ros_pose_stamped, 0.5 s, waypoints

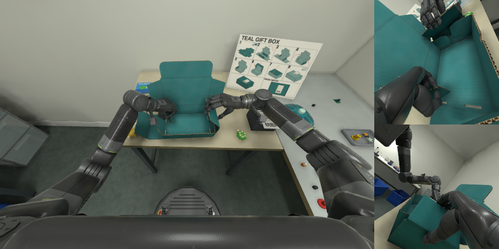R 466 -113 108, -4 71 -70, -5 70 71, 71, tips 16 -9 123, 21 78 125, 4 75 125, -13 78 121, -26 82 109. L 503 92 39, 15 -2 -99, -53 84 -10, 0, tips 17 -36 106, 20 -49 108, 6 -46 60, -10 -43 56, -22 -42 51. Base. Head 0 52. Camera 90 -1 556, 57 0 -82, 0 -100 0
right_pose: {position: {x: 0.4658, y: -0.1131, z: 0.1075}, orientation: {x: 0.031, y: -0.921, z: -0.387, w: 0.008}}
right_gripper: {position: 0.0705}
right_thumb: {thumb_x: 0.0158, thumb_y: -0.0089, thumb_z: 0.1235}
right_index: {index_x: 0.0210, index_y: 0.0777, index_z: 0.1254}
right_middle: {middle_x: 0.0042, middle_y: 0.0754, middle_z: 0.1247}
right_ring: {ring_x: -0.0127, ring_y: 0.0783, ring_z: 0.1215}
right_little: {little_x: -0.0264, little_y: 0.0817, little_z: 0.1088}
left_pose: {position: {x: 0.5033, y: 0.0921, z: 0.0385}, orientation: {x: -0.280, y: 0.957, z: -0.030, w: 0.068}}
left_gripper: {position: 0.0000}
left_thumb: {thumb_x: 0.0172, thumb_y: -0.0358, thumb_z: 0.1065}
left_index: {index_x: 0.0195, index_y: -0.0494, index_z: 0.1075}
left_middle: {middle_x: 0.0064, middle_y: -0.0459, middle_z: 0.0605}
left_ring: {ring_x: -0.0100, ring_y: -0.0427, ring_z: 0.0559}
left_little: {little_x: -0.0218, little_y: -0.0421, little_z: 0.0509}
base: {forward: 0.0000, left: 0.0000, turn_left: 0.000}
head: {pan: 0.002, tilt: 0.908}

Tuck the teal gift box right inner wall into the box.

right_pose: {position: {x: 0.4678, y: -0.1171, z: 0.0995}, orientation: {x: 0.029, y: -0.921, z: -0.388, w: 0.011}}
right_gripper: {position: 0.0534}
right_thumb: {thumb_x: 0.0150, thumb_y: 0.0134, thumb_z: 0.1256}
right_index: {index_x: 0.0202, index_y: 0.0677, index_z: 0.1235}
right_middle: {middle_x: 0.0042, middle_y: 0.0735, middle_z: 0.1247}
right_ring: {ring_x: -0.0121, ring_y: 0.0733, ring_z: 0.1208}
right_little: {little_x: -0.0286, little_y: 0.0786, little_z: 0.1091}
left_pose: {position: {x: 0.5009, y: 0.0912, z: 0.0290}, orientation: {x: -0.278, y: 0.959, z: -0.028, w: 0.054}}
left_gripper: {position: 0.0004}
left_thumb: {thumb_x: 0.0222, thumb_y: -0.0528, thumb_z: 0.0977}
left_index: {index_x: 0.0234, index_y: -0.0335, index_z: 0.0935}
left_middle: {middle_x: 0.0063, middle_y: -0.0448, middle_z: 0.0634}
left_ring: {ring_x: -0.0105, ring_y: -0.0421, ring_z: 0.0564}
left_little: {little_x: -0.0216, little_y: -0.0422, little_z: 0.0513}
base: {forward: 0.0000, left: -0.0001, turn_left: 0.000}
head: {pan: 0.003, tilt: 0.905}
